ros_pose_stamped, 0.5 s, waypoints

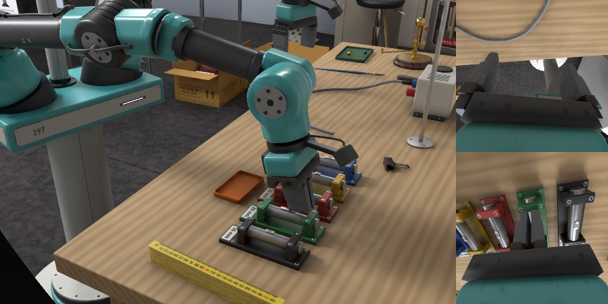R 894 -43 60, 24 7 -97, 27 -96 0, 4. L 563 341 182, 0 0 -100, 0 -100 0, 94. Camera 1302 -602 517, -64 61 -47, 70 72 -1
right_pose: {position: {x: 0.8938, y: -0.0429, z: 0.0598}, orientation: {x: -0.983, y: -0.136, z: -0.124, w: 0.017}}
right_gripper: {position: 0.0040}
left_pose: {position: {x: 0.5627, y: 0.3407, z: 0.1817}, orientation: {x: 1.000, y: 0.000, z: 0.001, w: 0.001}}
left_gripper: {position: 0.0940}

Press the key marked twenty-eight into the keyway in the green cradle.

right_pose: {position: {x: 0.8938, y: -0.0429, z: 0.0550}, orientation: {x: -0.983, y: -0.136, z: -0.125, w: 0.016}}
right_gripper: {position: 0.0000}
left_pose: {position: {x: 0.5627, y: 0.3405, z: 0.1817}, orientation: {x: 1.000, y: 0.000, z: 0.001, w: 0.001}}
